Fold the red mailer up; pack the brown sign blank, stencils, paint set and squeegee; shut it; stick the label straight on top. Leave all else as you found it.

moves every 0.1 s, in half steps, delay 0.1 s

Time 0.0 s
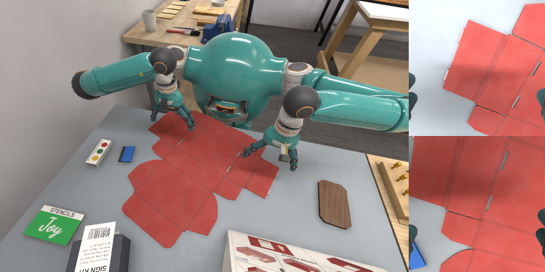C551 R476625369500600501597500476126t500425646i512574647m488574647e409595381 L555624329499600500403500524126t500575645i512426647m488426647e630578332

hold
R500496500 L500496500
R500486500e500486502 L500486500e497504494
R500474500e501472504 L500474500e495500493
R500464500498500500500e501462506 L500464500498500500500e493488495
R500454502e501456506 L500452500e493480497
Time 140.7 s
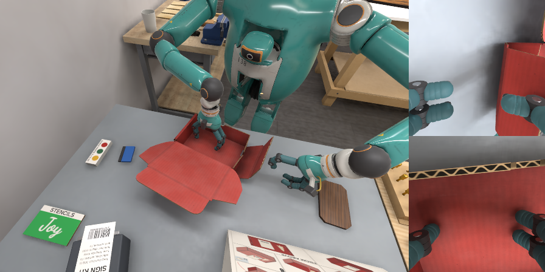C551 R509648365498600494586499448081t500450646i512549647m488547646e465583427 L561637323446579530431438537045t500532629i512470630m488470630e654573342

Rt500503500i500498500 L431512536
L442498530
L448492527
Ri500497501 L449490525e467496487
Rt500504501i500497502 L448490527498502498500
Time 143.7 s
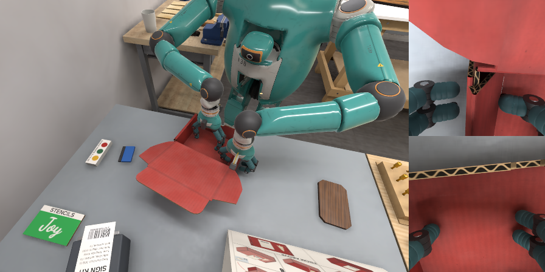C551 R509648365498600493586498448080t500451645i512549647m488547646e465583427 L533647338502600507412498548036t500529630i512476630m488476630e605570334

Li500502499
Ri500489501 Li500501500m500501500
hold
hold
Rt500508501i500488501
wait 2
Rt500509501i500487501
L501502496
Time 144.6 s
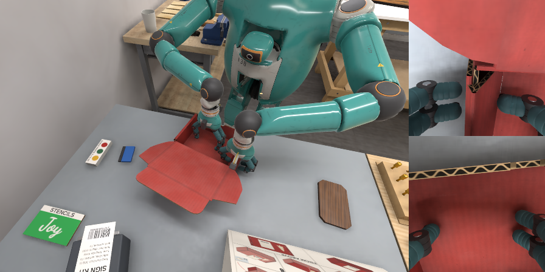C551 R509648365498600494586499448080t500451646i512549646m488547646e465583427 L533647338501600507412498548033t500528629i512478630m488478630e605570334

hold
hold
hold
Rt500510500i500486501
hold
hold
hold
Ri500485501
hold
hold
Ri500484501
Rt500511500
hold
hold
hold
Ri500483500
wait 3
R497530505i500483501
hold
Ri500483501
hold
hold
Ri500482501
Rt500509501
hold
Ri500482500
hold
hold
Ri500483500
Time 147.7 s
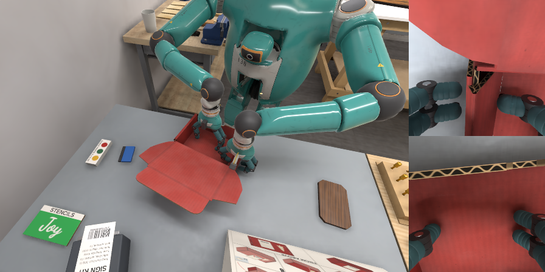C551 R509648365498600493586498448079t500451646i512548647m488547646e465583427 L533647338501600507412498548033t500528629i512478630m488478630e605570334

hold
hold
hold
hold
hold
Rt500510500
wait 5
Rt500509500i500484500
Ri500484499
hold
hold
hold
hold
Ri500487501
Ri500488501
hold
Rt500508500i500489501
Lt500495499i500502500m500502500
hold
Ri500490502
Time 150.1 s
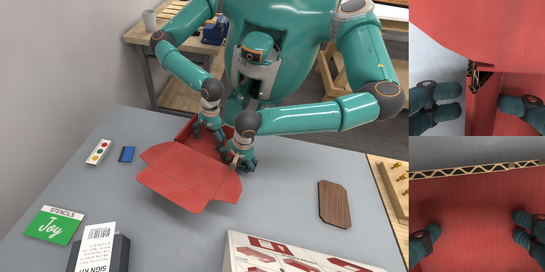C551 R509648365498600494586499448077t500452645i512545646m488547646e465583427 L533647338501600507412498548033t500528629i512478630m488478630e605570334

Rt500507501 Lt500495498
Lt500493498i500502500m500502500
Ri500491502 Li500503499m500503499
Lt500492497i500503499m500503499
Rt500506500i500492501 Lt500492497i500504499m500504499
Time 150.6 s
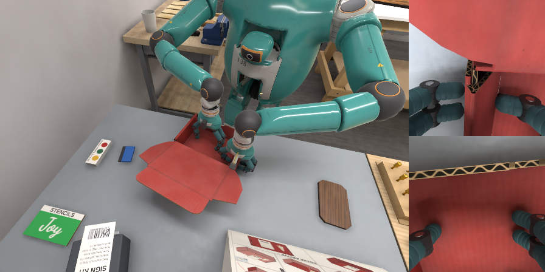C551 R509648365498600493586498448077t500452646i512545647m488547646e465583427 L533647338501600507412498548028t500526630i512481630m488481630e605570334

Lt500491496
R497530505i500493501 Lt500491496i500503499m500503499
Lt500490496i500504499m500504499
Rt500505501i500494502 Lt500490496i500504499m500504499
Lt500489496i500505499m500505499
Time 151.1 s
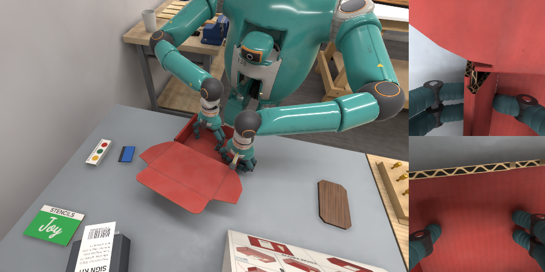C551 R509648365498600493586498448077t500452645i512546646m488547646e465583427 L533647338501600507412498548022t500523630i512484629m488484629e605570334

Ri500495502 Lt500489494i500505498m500506498
Lt500488494i500506498m500506498
Rt500504500 Lt500487494i500507498m500507498
Ri500496501 Lt500487493
Lt500486492i500507497m500507497
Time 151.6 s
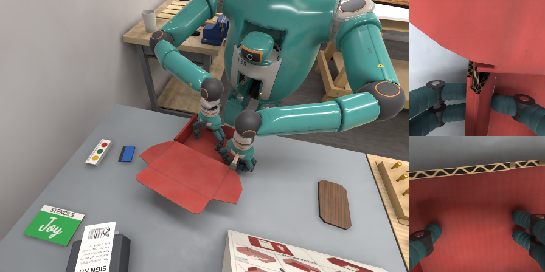C551 R509648365498600493586498448077t500452646i512545647m488547646e465583427 L533647338501600507412498548018t500521631i512486629m488486629e605570334

Rt500503500i500497501 Lt500486492i500508497m500508497
hold
Ri500498502 Lt500485491i500509496m500509496
Rt500502501
Ri500499502 Lt500484490i500510496m500510496
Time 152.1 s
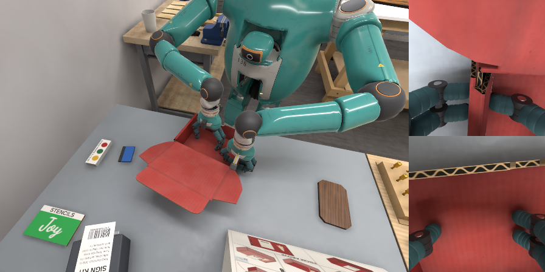C551 R509648365498600493586498448077t500452645i512546646m488547646e465583427 L533647338502600507412498548015t500519631i512487629m488487629e605570334

hold
Lt500483489i500510496m500511496
Rt500501501i500500501
L498498498
Ri500501501
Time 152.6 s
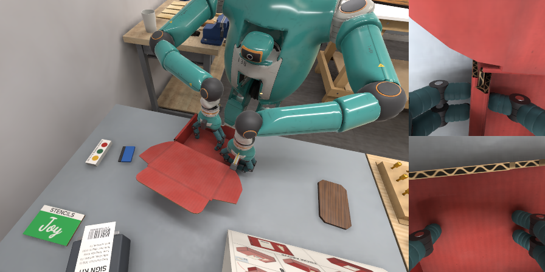C551 R509648365498600493586498448077t500452646i512545647m488547646e465583427 L534647338502600507412498548013t500517631i512488629m488488629e605570334

hold
Ri500502501
R497528505t500503500i500498500m500497500 L498500498
R497506505t500508493i500490489m500489490
R499470504t500512488i500488486m500487487
R502424500496500499500t500511486i500487486m500487486
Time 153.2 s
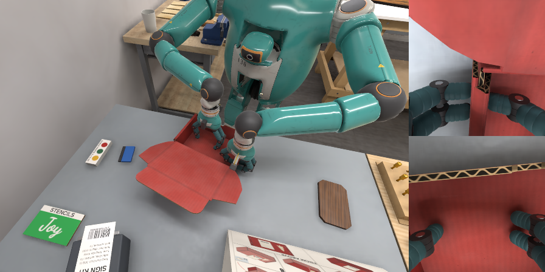C551 R509646366497600495585500448060t500460641i512536639m488537639e464582427 L533647337502600507412498548012t500517631i512489629m488488630e605570334

R506396499493498495500t500509491i500501501m500501501
R531410493488496490500t500508499i500497501m500497501
R563436479479494483500t500497503i500498497m500498497
R586466469474492478500t500497500i500497494m500497494
R600490465472490478500t500499495i500498495m500499495
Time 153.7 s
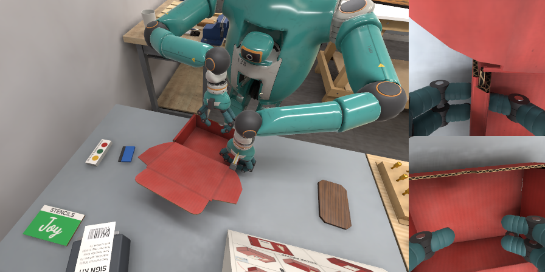C551 R518625362507598481586484452047t500467635i512531634m488531634e462575427 L533646337502600507412498548011t500517631i512489629m488489629e605569334

R606500464470490479500t500503497i500500499m500501500
R604502464470492479500t500499499m500501499
R592502468477494482500t500501501i500498499m500497499
R577504473484496487500t500506499i500493498m500492497
R553512479488498492500t500501499i500499500m500499500
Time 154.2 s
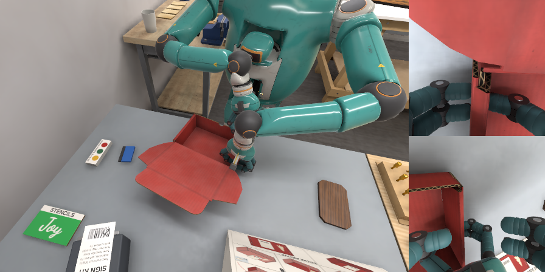C551 R546624352527587459584458466046t500467631i512530631m488530631e471583422 L533646337502600507412498548011t500517631i512489629m488489629e605570334

R533522488t500500498i500502500
R517520495i500504501
hold
Rm500501500
hold
hold
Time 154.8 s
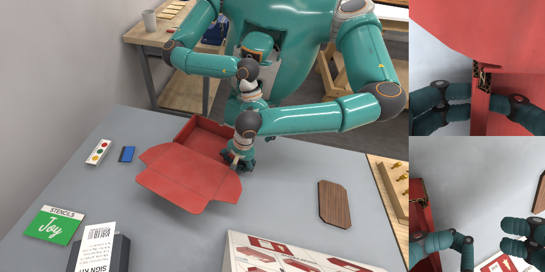C551 R553627350529585456583455468045t500468629i512530631m488530631e477587419 L533647337502600507412498548011t500517631i512489629m488489629e605570334

R500506500500498500500
R502512500
R502516500
R502520500
R500522500
R498526500500500500500
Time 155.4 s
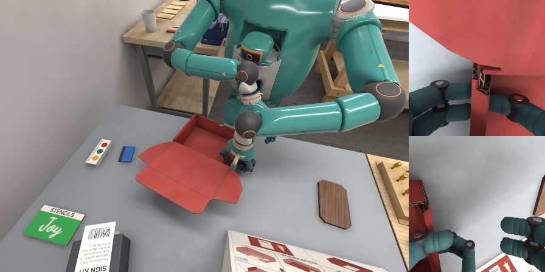C551 R553629349529585456584455469043t500470628i512530631m488530631e477588420 L533647337502600507412498548010t500516631i512489629m488489629e605570334

R500532500t500498502
R500536502t500495504
R500536502 Lt500486489i500510496m500511495
Rt500489507
Rt500487508
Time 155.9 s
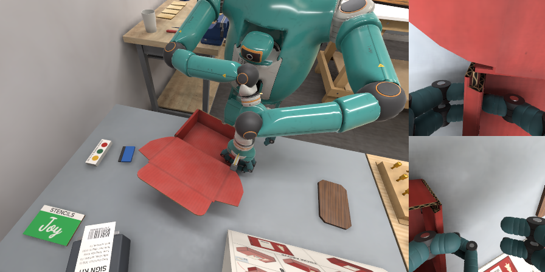C551 R553631349528585456584456469037t500477624i512530631m488530631e478589420 L534647337502600507412498548005t500512628i512490629m488490629e605570335

Rt500485509
Rt500483509 Lt500488491i500510496m500511495
R500534502t500481510 Lt500490493i500509497m500510496
R500540502t500479510 Li500508497m500509496
Rt500479510 Lt500491494i500507498m500508497
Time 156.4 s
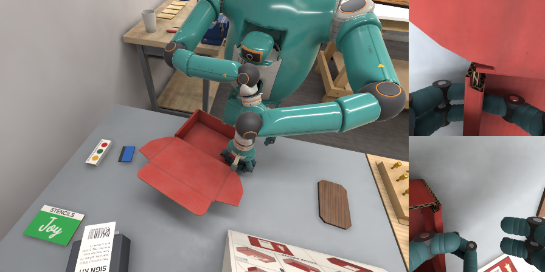C551 R553631349527586456585457469038t500476625i512530631m488530631e478589419 L534647337502600507412498548005t500512629i512491630m488490629e605570334

Rt500478509 Lt500491494
Li500506498
Rt500479508 Lt500491494
Rt500480507 Lm500507497
Lt500492493
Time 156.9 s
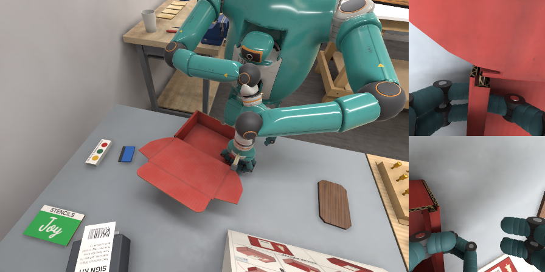C551 R553631350526586456585458469043t500470628i512530631m488530631e478588419 L534647337502600507412498548005t500513630i512492630m488491629e605570334

R498540500 Li500505498
hold
Rt500485507 Lt500491493m500506498
Rt500486507
Rt500487507
R498512500t500488507 Lt500487489i500508496m500509495
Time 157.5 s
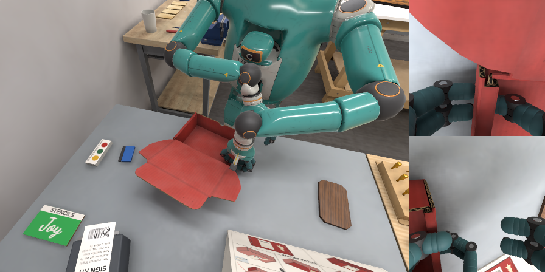C551 R553631350526586457586459468046t500468628i512530631m488530631e478588419 L533647338502600507412498548005t500513630i512492629m488491629e605570334

R494476501500502490500t500487507i500501500m500501500 Lt500486489m500510495
R476466514501506496500t500483510i500509510m500510510 Lt500485489i500510496m500511495
R453476536507508505500t500482512i500518516m500518516 Lt500486491i500509497m500510496
R436492555514510514500t500485510i500517513m500518513e459472521 Lt500494496i500504498m500504498
R425498561519512519500t500494506 Lt500501500i500500499m500499500
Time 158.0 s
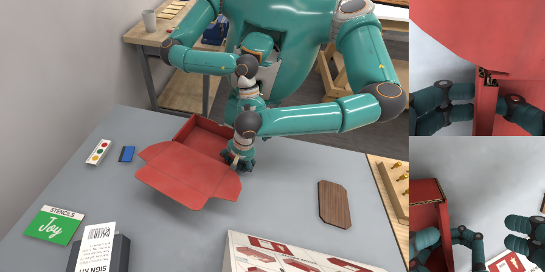C551 R547626354523588459585461464072t500450640i512539639m488539639e474585420 L533646337502600507412498548004t500513630i512492630m488492629e605570334

R421500564520512521500t500500502i500508502m500508502 Lt500502500i500498500m500498500
R422502566520512523500t500503500 Lt500503499i500497500m500496500
R429502561520512521500 Lt500503499i500496500m500496500
R438502553517510519500 L500502502t500508500i500489500m500490500
R448502543515508516500 L500478500t500515500i500484501m500484501
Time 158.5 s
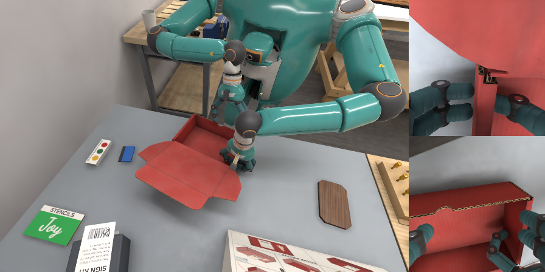C551 R526625371501596473585485450092t500444646i512554646m488554646e463578426 L533646337501600507412498548011t500517630i512489630m488489629e605570334

R461502533512506512500 L500444500t500514501i500483501m500483501
R475502518508504509500 L500424500
R491502508 L502424500i500493500
L500434500t500501500
L500448500
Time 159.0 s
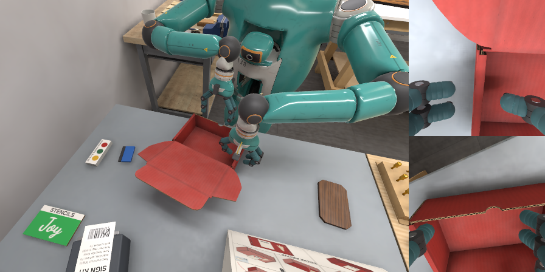C551 R516625379490598482583498445092t500444645i512554646m488554647e460575429 L533629337501600507412498548045t500532631i512470630m488470630e607560333

L500470500t500499499
L500490500
hold
hold
hold
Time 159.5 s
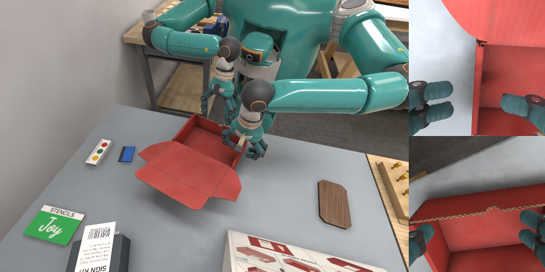C551 R517625379490598482583498445092t500444645i512554646m488554647e460575429 L533623337502600507412498548045t500531630i512470630m488470630e607558333

hold
L500504500
L502504502
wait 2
L500502500
B506498504
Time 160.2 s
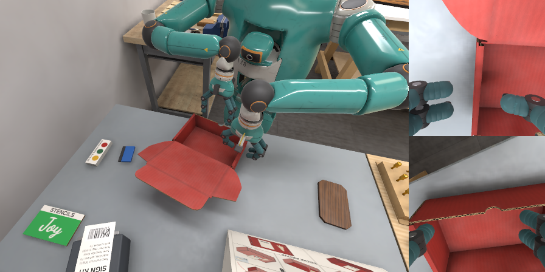C551 R517625379490598482583498445092t500444645i512554646m488554647e460575429 L533624338502600507412498548045t500531630i512470630m488470630e607558333

B519494512
B533490520
B540488524
B539488523
B528491517
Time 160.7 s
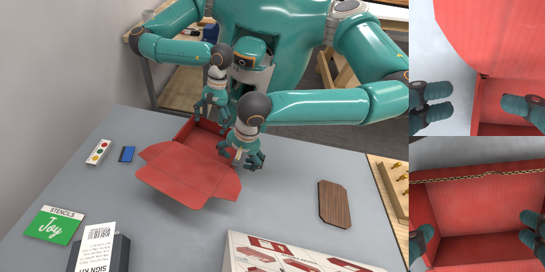C551 R509626365491598481587498450092t500444645i512554646m488554647e452575415 L529624325501600507409498542045t500531630i512470630m488470630e604558326

B512496507
hold
hold
hold
hold
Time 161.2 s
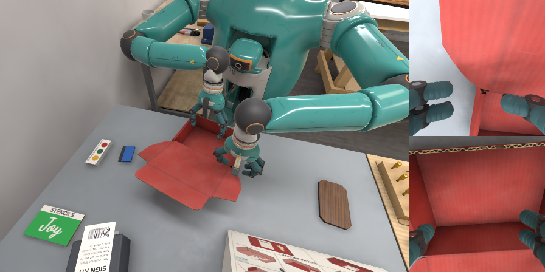C551 R508625361492598481588498452092t500444645i512554646m488554647e447575407 L528624322501600507408498540045t500531630i512470630m488470630e602558323

hold
hold
hold
L497484494496476501500
L494470487494452499500
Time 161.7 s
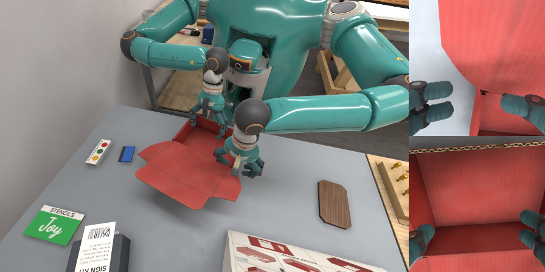C551 R507625361492598481588498452092t500444645i512554646m488554647e447575407 L527623322501600507408498538045t500531630i512470630m488470630e602558323

L493468483492444499500
L495474483492440499500
L497476482492440501500
L496478478492440503500
L496480478492440503500
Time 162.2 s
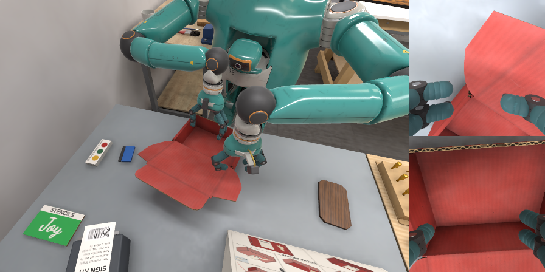C551 R507625361492598481588498452092t500444645i512554646m488554647e447575407 L526616316498600499401498484045t500531630i512470630m488470630e602554322

L496480476493440505500
L496480476493440505500
L496480476493440505500
L496482476493440507500
L496482476493440509500
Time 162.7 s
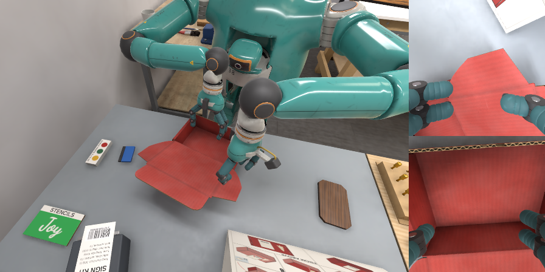C551 R507625361492598481588498452092t500444645i512554646m488554647e447575407 L525609309496599490431490429045t500531630i512470630m488470630e602550323

L496482476495440509500
L498482478495444509500
L498488486497466507500
L499496496498488502500
hold
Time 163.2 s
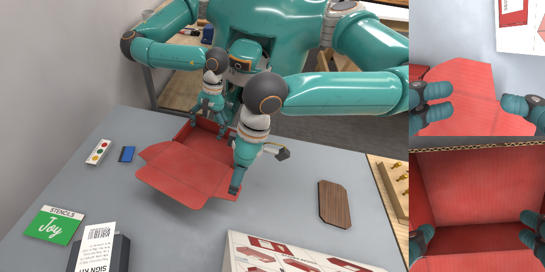C551 R507625361492598481588498452092t500444645i512554646m488554647e447575407 L524606304494599485464484408045t500531630i512470630m488470630e602549323

hold
hold
hold
L500500500
L500498500
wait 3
B503499495
